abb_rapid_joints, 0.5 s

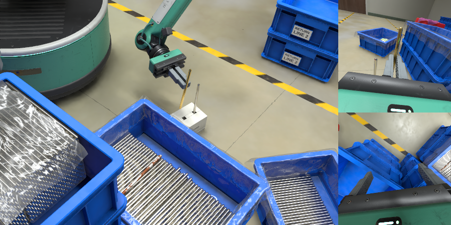R joints 82 16 -83 91 -97 95 -106, 577 11 467, 0 0 -100, 0 100 0, 110. L joints 14 69 -85 104 -55 -87 -39, 398 513 214, 88 46 -11, 46 -89 1, 7. Torso joints 135. Camera 1187 323 977, -66 12 -74, 12 99 6
T_ROB_R: MoveAbsJ [82.4,15.8,-82.8,91.0,-97.3,95.2,-105.6], vmax, fine, tool0;
T_ROB_R: g_MoveTo 110.0;
T_ROB_L: MoveAbsJ [13.7,68.5,-85.3,103.8,-55.3,-86.7,-38.7], vmax, fine, tool0;
T_ROB_L: g_MoveTo 6.8;
Set_torso [135.1];

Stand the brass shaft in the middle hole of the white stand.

T_ROB_L: MoveAbsJ [13.3,63.3,-85.6,93.5,-61.5,-87.9,-34.8], vmax, fine, tool0;
T_ROB_L: g_MoveTo 0.0;
